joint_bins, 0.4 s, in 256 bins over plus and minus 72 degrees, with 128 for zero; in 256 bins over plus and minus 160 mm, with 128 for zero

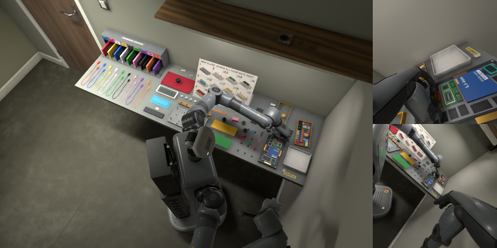R joints 95 141 -62 125 -44 91 144, 276 -317 1180, -4 -24 -97, 65 73 -21, 96, tips 17 -13 122, 29 106 123, 6 107 125, -18 107 121. L joints 40 55 -47 107 61 -57 26, 597 127 825, -12 -13 -98, -87 49 4, 6, tips 17 -29 108, 25 -60 109, 6 -44 66, -13 -41 59. Torso joints 578. Base. Camera 14 -427 2304, 2 48 -88, 98 -20 -8

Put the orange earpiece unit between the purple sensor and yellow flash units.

128 128 128 128 128 128 128 255 128 128 128 128 128 128 128 128 128 128 128 128 128 128 128 128 128 128 128 23 127 132 129 128 124 129 128 128 128 128 129 128 128 128 128 128
